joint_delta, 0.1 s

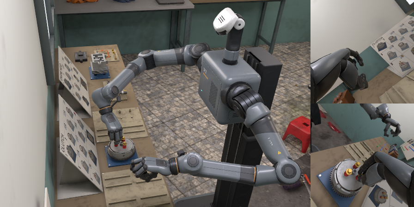R joints 61 46 -62 88 110 -67 -64, 551 -47 94, -2 5 -100, -29 95 5, 4, tips 17 36 123, 24 55 125, 6 59 125, -13 41 60. L joints -24 56 -3 129 -6 -19 57, 528 306 198, 64 -12 -75, -74 14 -66, 13, tips 17 -26 108, 26 -67 110, 6 -44 75, -13 -40 67. Torso joints 710. Base. Camera 731 1221 1154, -23 -80 -55, -97 25 4

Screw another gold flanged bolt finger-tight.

R469582469638376675788496t502516495i499492497m500488495r500501500 L501500499500500499500500t500500500i500500500m500500500r500500499 B500500500
